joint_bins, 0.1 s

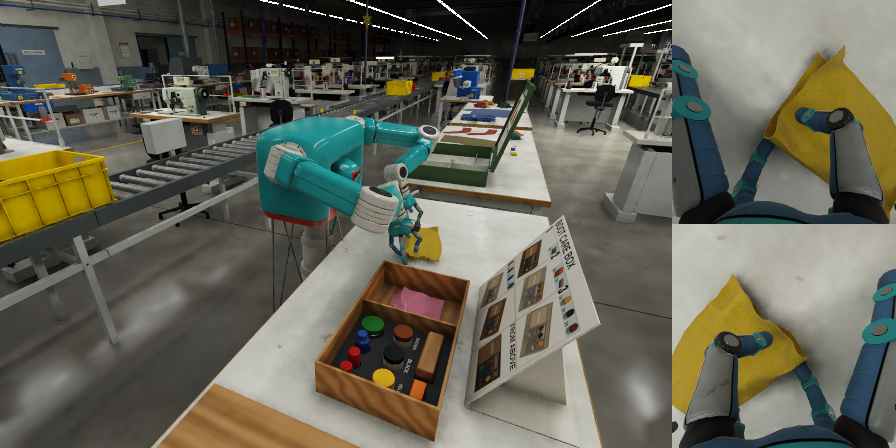R joints 76 36 -87 122 53 -81 -83, 380 -75 30, 34 6 -94, -93 -14 -34, 35, tips 0 -24 123, 96 0 109, 0 24 123, -92 0 112. L joints 76 44 -91 134 -129 87 120, 344 149 27, 34 6 -94, 92 16 35, 34, tips 0 24 123, 96 0 109, 0 -24 123, -96 0 108. Torso joints 433. Base. Camera 555 -1097 616, -35 83 -43, 92 39 -1

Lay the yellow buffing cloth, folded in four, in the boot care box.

130 129 130 128 134 127 126 111 128 125 128 128 128 128 128 131 128 128 128 128 129 130 131 129 134 127 126 89 128 128 128 128 128 128 128 128 128 128 128 128 128 128 128 128
